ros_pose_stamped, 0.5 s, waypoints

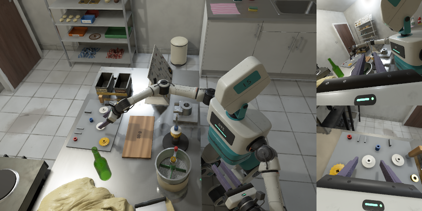R 723 -491 71, 56 -40 -72, -58 -82 0, 85. L 361 230 328, -5 -100 -7, -98 6 -18, 32. Base. Camera 781 549 1210, -29 -63 -72, -90 44 -3
right_pose: {position: {x: 0.7229, y: -0.4909, z: 0.0711}, orientation: {x: 0.885, y: -0.282, z: 0.354, w: 0.112}}
right_gripper: {position: 0.0855}
left_pose: {position: {x: 0.3614, y: 0.2297, z: 0.3279}, orientation: {x: 0.455, y: -0.573, z: 0.511, w: 0.451}}
left_gripper: {position: 0.0317}
base: {forward: 0.0000, left: 0.0000, turn_left: 0.000}

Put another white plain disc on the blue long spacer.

right_pose: {position: {x: 0.7441, y: -0.5055, z: 0.0288}, orientation: {x: 0.881, y: -0.289, z: 0.357, w: 0.115}}
left_pose: {position: {x: 0.3613, y: 0.2297, z: 0.3280}, orientation: {x: 0.455, y: -0.573, z: 0.512, w: 0.451}}
